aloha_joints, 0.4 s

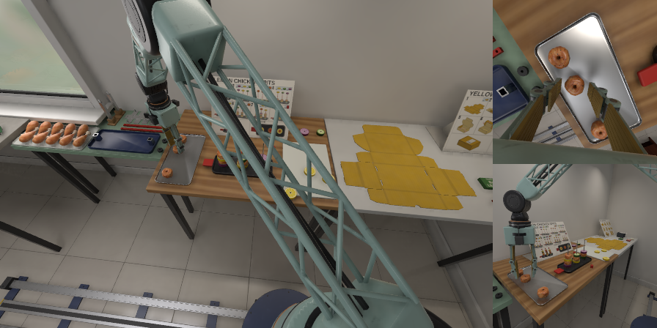R joints -43 59 74 0 46 79, 728 646 53, 0 0 -100, -59 -81 0, 65. Torso joints 163. Camera 55 218 786, 62 7 -78, 11 -99 0
[-0.746, 1.035, 1.299, 0.002, 0.810, 1.375, 0.37, 0.163]

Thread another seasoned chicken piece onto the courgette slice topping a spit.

[-0.746, 1.048, 1.305, 0.002, 0.787, 1.375, 0.37, 0.163]
